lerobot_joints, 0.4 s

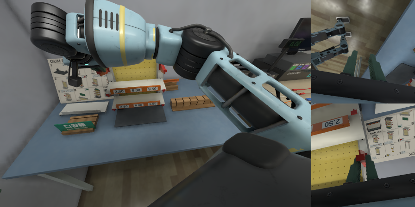R joints 136 6 -88 74 58 -96 -96, 671 -35 332, 66 -26 -71, 36 93 -1, 13. L joints 109 64 -55 128 -70 102 -35, 378 251 242, -8 -21 -97, 97 -22 -3, 28. Torso joints 336. Base. Head -29 43. Camera 210 -39 521, 64 -35 -69, -48 -88 0
{"right_j1.pos": 136.5, "right_j2.pos": 5.6, "right_j3.pos": -87.9, "right_j4.pos": 73.8, "right_j5.pos": 57.7, "right_j6.pos": -95.7, "right_j7.pos": -95.6, "right_grip.pos": 12, "left_j1.pos": 108.8, "left_j2.pos": 63.6, "left_j3.pos": -55.1, "left_j4.pos": 127.9, "left_j5.pos": -70.2, "left_j6.pos": 102.3, "left_j7.pos": -35.2, "left_grip.pos": 25, "t1.pos": 335.9, "forward.pos": 0.0, "left.pos": 0.0, "turn_left.pos": 0.0, "pan.pos": -28.5, "tilt.pos": 43.5}

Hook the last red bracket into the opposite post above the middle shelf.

{"right_j1.pos": 135.7, "right_j2.pos": 5.8, "right_j3.pos": -88.3, "right_j4.pos": 74.0, "right_j5.pos": 57.1, "right_j6.pos": -95.1, "right_j7.pos": -95.3, "right_grip.pos": 0, "left_j1.pos": 108.8, "left_j2.pos": 63.5, "left_j3.pos": -55.1, "left_j4.pos": 127.9, "left_j5.pos": -70.2, "left_j6.pos": 102.3, "left_j7.pos": -35.2, "left_grip.pos": 25, "t1.pos": 335.9, "forward.pos": -0.1, "left.pos": 0.0, "turn_left.pos": 0.0, "pan.pos": -28.5, "tilt.pos": 43.5}
